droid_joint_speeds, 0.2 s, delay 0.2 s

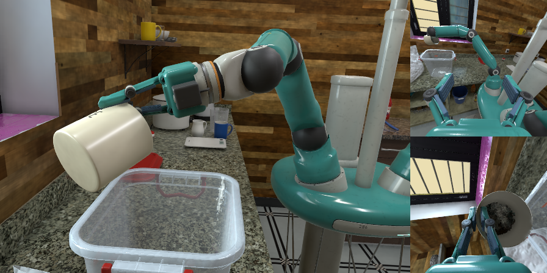R joints 18 30 64 -97 60 -2, 571 -657 1233, 21 -94 -27, -15 24 -96, 8. L joints 7 8 98 58 107 77, 347 115 1312, -33 -94 -10, -94 31 12, 96. Torso joints 563. Camera 1020 -512 1324, -96 -1 -27, -3 100 5

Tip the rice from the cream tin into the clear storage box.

[-0.03, 0.05, 0.38, -0.64, 0.32, 1.12, 1.00, 0.00, 0.00, 0.00, 0.00, 0.00, 0.00, 0.00, 0.000]
